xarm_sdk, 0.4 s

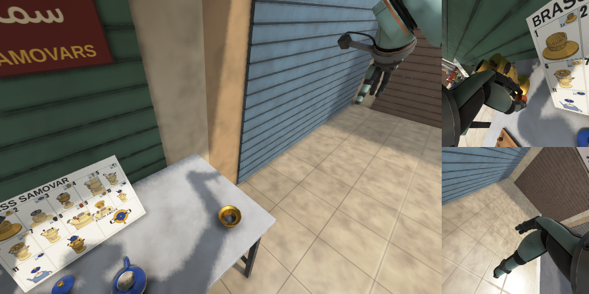R 520 -439 577, 0 0 -100, 50 -87 1, 81, tips 13 -10 103, 18 89 104, 3 90 105. L 340 602 214, 1 0 -100, -1 -100 0, 11, tips 12 -26 104, 20 -50 105, 5 -49 105. Base. Camera 110 -9 744, 80 -9 -60, -10 -99 1
right.set_servo_cartesian([519.8, -438.9, 576.8, 179.7, 0.0, 30.0])
right.set_gripper_position(850)
right.move_thumb(12.6, -10.4, 103.3)
right.move_index(17.8, 89.0, 104.3)
right.move_middle(3.4, 89.6, 105.3)
left.set_servo_cartesian([340.5, 601.9, 213.6, 179.7, -0.3, -0.7])
left.set_gripper_position(118)
left.move_thumb(12.5, -25.9, 104.5)
left.move_index(19.9, -50.2, 105.5)
left.move_middle(4.7, -49.2, 104.8)
base.move(0.0, 0.0, 0.0)

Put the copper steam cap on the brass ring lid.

right.set_servo_cartesian([519.8, -438.9, 576.8, 179.6, -0.1, 30.0])
right.move_thumb(12.6, -10.3, 103.3)
left.set_servo_cartesian([288.9, 678.9, 249.9, 180.1, -0.2, 14.9])
left.set_gripper_position(0)
left.move_thumb(13.3, -34.1, 102.4)
left.move_index(19.5, -45.6, 104.6)
left.move_middle(4.6, -45.6, 103.2)
